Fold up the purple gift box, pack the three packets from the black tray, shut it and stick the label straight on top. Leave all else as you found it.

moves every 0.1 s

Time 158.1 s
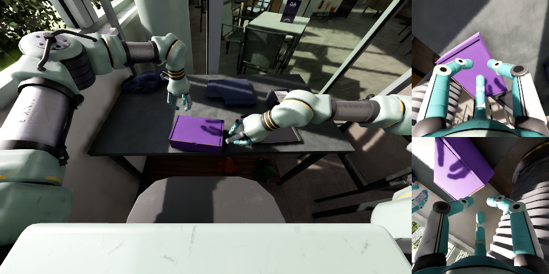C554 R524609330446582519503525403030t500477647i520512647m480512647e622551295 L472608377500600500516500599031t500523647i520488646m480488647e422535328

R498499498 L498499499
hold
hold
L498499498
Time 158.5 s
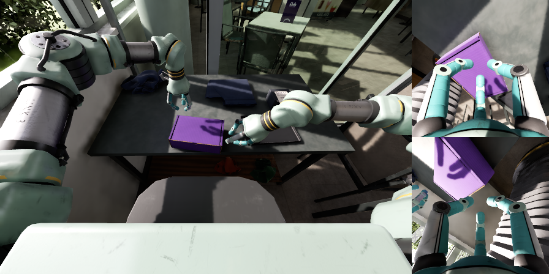C554 R524609330446582519503525403030t500477647i520512647m480512647e622551296 L471608377500600500516500599031t500523647i520488646m480488647e422535328

hold
hold
R519500511505500501500
R540501523511499502500
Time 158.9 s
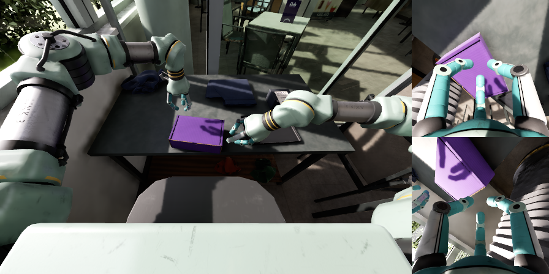C554 R527609332445581522503528404030t500477647i520512647m480512647e623551294 L471609377500600500516500599031t500523647i520488646m480488647e422535328

R558503532515499503500
R561503532516498504500
R561503533515498504500
R560502533515498503500e517501466
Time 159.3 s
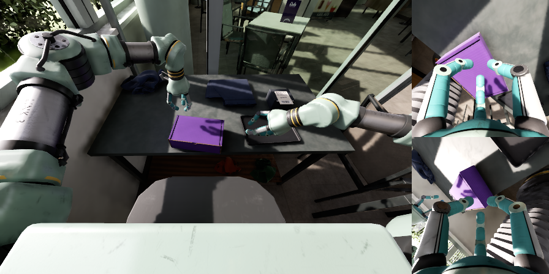C554 R549610344441573535503545411030t500477647i520512647m480512647e633553278 L471608377500600500516500599031t500523647i520488646m480488647e421535328

R559502534516498503500
R558502534516498503500
R559503534516498503500
R559503534516498503500
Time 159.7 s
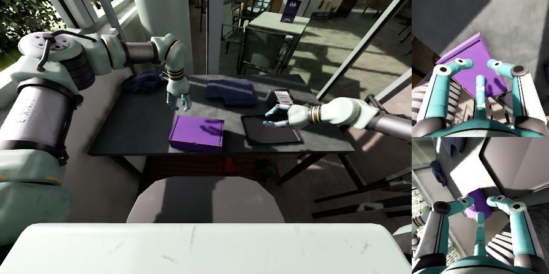C554 R571611357438563546503561421030t500477647i520512647m480512647e637555268 L471609377500600500516500599031t500523647i520488646m480488647e421535328

R559503533516498503500
R559503533516498503500
R559502533517498503500
R557502533517498503500
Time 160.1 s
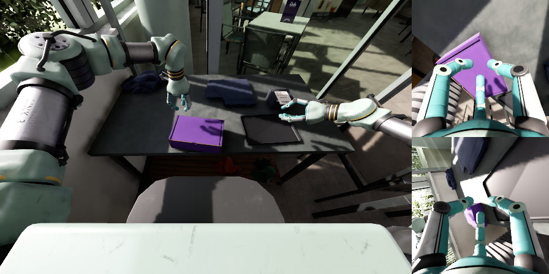C554 R592613369434551556502575434030t500477647i520512647m480512647e636561268 L471609377500600500516500599031t500523647i520488646m480488647e421535328

R553501531516499503500
R549501529514499502500
R542501524512499501500
R531501517509500501500
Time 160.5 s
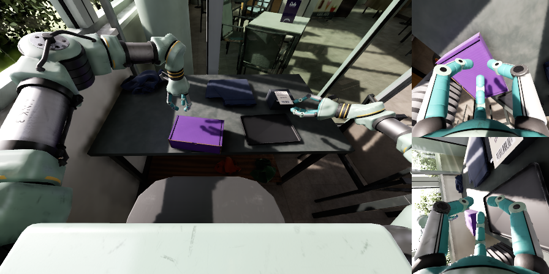C554 R610613379432539562501585447030t500477647i520512647m480512647e631569276 L471609377500600500516500599031t500523647i520488646m480488647e421535328

R521500511506500501500
R516500508505501500500
R515499509504501500500
R515500509504501500500
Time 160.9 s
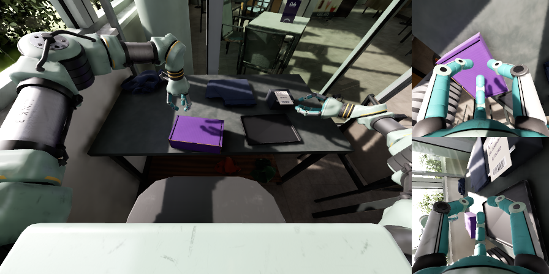C554 R617614383432535564500588453030t500477647i520512647m480512647e626572283 L471609377500600500516500599031t500523647i520488646m480488647e421535328

R515501509504500500500
R512501507504502499500
R507502505504506497500
R506502503504510496500
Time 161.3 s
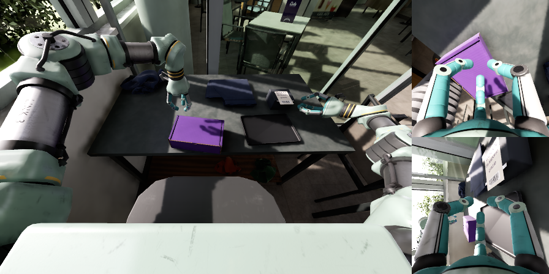C554 R621615386435533568500590457030t500477647i520512647m480512647e620575291 L471609376500600500516500599031t500523647i520488646m480488647e421535327

R505502502504512495500
R501503501503514494500
R495505499501516493500
R490505498500517492500
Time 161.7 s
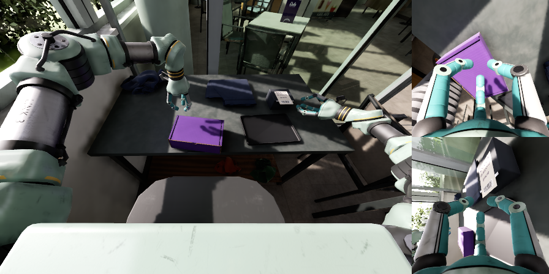C554 R622618388450535579499591459030t500477647i520512647m480512647e628575279 L471608377500600500516500599031t500523647i520488646m480488647e421535328

R489504497500517492500
R492501497501512494500e507501484 L499499499
R495500498
R499499499501502499500
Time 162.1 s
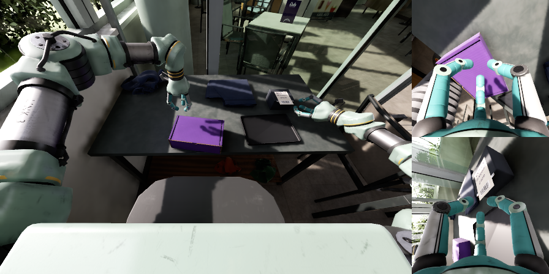C554 R620619387463538585500591460030t500477647i520512647m480512647e632575270 L471609377500600500516500599031t500523647i520488646m480488647e421535328

hold
R499499499
R498498500
R496506507503500500500
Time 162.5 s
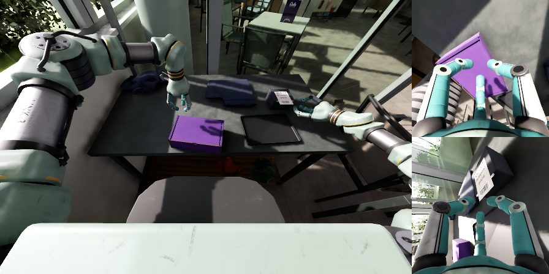C554 R620619388464537585500592460030t500477647i520512647m480512647e632575270 L471609377500600500516500599031t500523647i520488646m480488647e421535328

R493516515505500500500
R490524521507499500500
R490524523507499500500
R490518521506500500500
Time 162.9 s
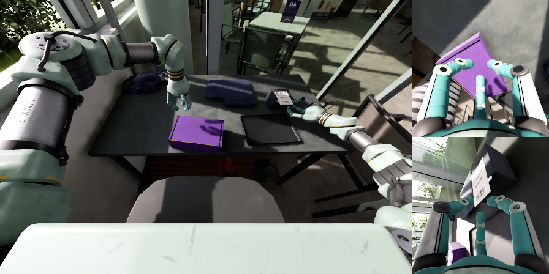C554 R617627395462530588500594467030t500477647i520512647m480512647e625585277 L471609377500600500516500599031t500523647i520488646m480488647e421535328

R491513518
R491507515
R492503513501500500500
R494501509
